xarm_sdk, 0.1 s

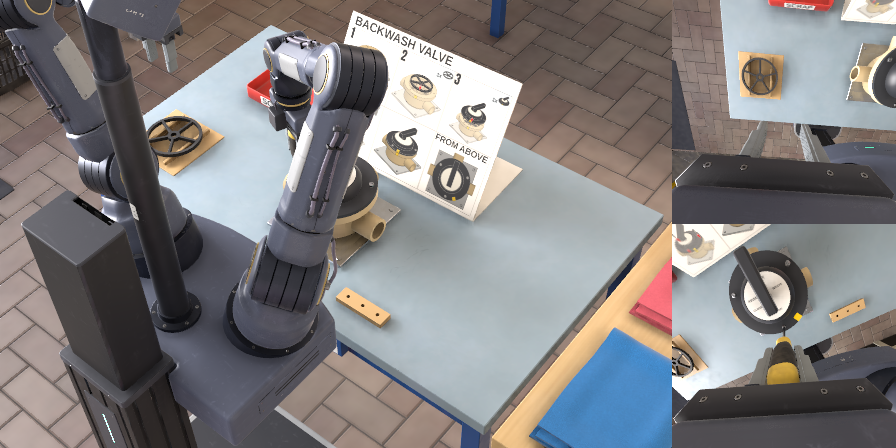R 334 27 252, 0 0 -100, -37 -93 0, 29. L 325 376 308, 0 0 -100, -1 -100 0, 46. Base. Camera -645 -980 1540, 50 47 -73, 65 -76 -5
right.set_servo_cartesian([334.3, 27.3, 252.1, 179.9, 0.2, -21.8])
right.set_gripper_position(223)
left.set_servo_cartesian([325.3, 376.0, 307.6, 179.9, 0.0, -0.3])
left.set_gripper_position(359)
base.move(0.0, 0.0, 0.0)

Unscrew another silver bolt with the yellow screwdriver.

right.set_servo_cartesian([334.7, 25.5, 248.6, 179.9, 0.3, 8.7])
right.set_gripper_position(0)
left.set_servo_cartesian([325.8, 376.0, 307.8, 180.0, 0.0, -0.3])
base.move(0.0, 0.1, 0.0)
